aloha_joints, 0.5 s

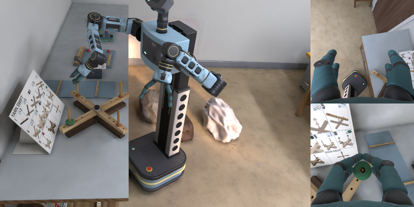R joints 101 30 -112 107 -125 94 31, 542 -178 213, 53 -46 -71, -65 -76 0, 0, tips 19 -5 130, 19 8 130, -19 30 131, -19 -29 131. L joints 134 91 -93 114 -97 110 -23, 402 471 435, 42 24 -88, 73 -67 16, 112, tips 19 66 131, 19 -66 131, -19 -66 131, -19 66 131. Torso joints 755. Base. Camera 1009 1275 1196, -48 -63 -61, -83 55 7
[2.345, 1.587, -1.627, 1.993, -1.698, 1.913, -0.405, 1.00, 0.019, 0.066, 0.131, 0.019, -0.066, 0.131, -0.019, -0.066, 0.131, -0.019, 0.066, 0.131, 1.768, 0.523, -1.950, 1.871, -2.178, 1.637, 0.534, 0.00, 0.019, -0.005, 0.130, 0.019, 0.008, 0.130, -0.019, 0.030, 0.131, -0.019, -0.029, 0.131, 0.755, 0.000, 0.000, 0.000]

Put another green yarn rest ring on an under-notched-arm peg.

[2.344, 1.588, -1.628, 1.995, -1.699, 1.912, -0.404, 1.00, 0.019, 0.066, 0.131, 0.019, -0.066, 0.131, -0.019, -0.066, 0.131, -0.019, 0.066, 0.131, 1.690, 0.485, -2.025, 1.827, -2.252, 1.571, 0.605, 0.00, 0.019, -0.004, 0.130, 0.019, 0.005, 0.129, -0.019, 0.025, 0.131, -0.019, -0.024, 0.130, 0.756, 0.000, 0.000, 0.000]
